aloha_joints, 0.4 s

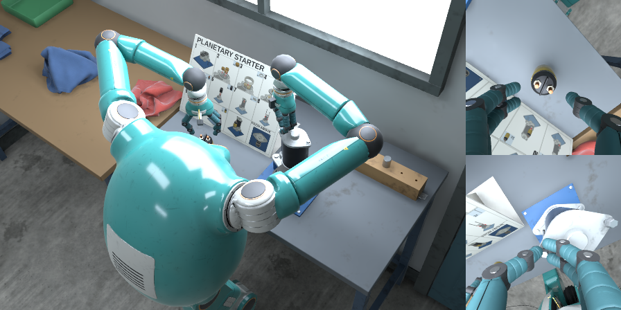R joints 97 45 -58 110 98 -102 -159, 396 -58 235, -1 0 -100, -42 -91 0, 2, tips 0 -10 145, 12 7 147, -12 12 147. L joints 84 78 -73 140 -92 81 -148, 308 210 121, 1 0 -100, -65 76 0, 62, tips 0 40 146, 12 -39 147, -12 -39 147. Torso joints 467. Base. Camera -500 -706 1465, 45 44 -78, 63 -77 -8
[1.469, 1.359, -1.279, 2.452, -1.614, 1.412, -2.574, 0.49, 0.000, 0.040, 0.146, 0.012, -0.039, 0.147, -0.012, -0.039, 0.147, 1.689, 0.790, -1.016, 1.913, 1.706, -1.786, -2.779, 0.01, 0.000, -0.010, 0.145, 0.012, 0.007, 0.147, -0.012, 0.012, 0.147, 0.467, 0.000, 0.000, 0.000]

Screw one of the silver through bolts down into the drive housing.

[1.469, 1.359, -1.279, 2.452, -1.614, 1.412, -2.574, 0.50, 0.000, 0.040, 0.146, 0.012, -0.039, 0.147, -0.012, -0.040, 0.147, 1.702, 0.808, -1.034, 1.929, 1.714, -1.766, -2.260, 0.00, 0.000, 0.003, 0.141, 0.012, 0.001, 0.143, -0.012, 0.002, 0.143, 0.467, 0.000, 0.000, 0.000]
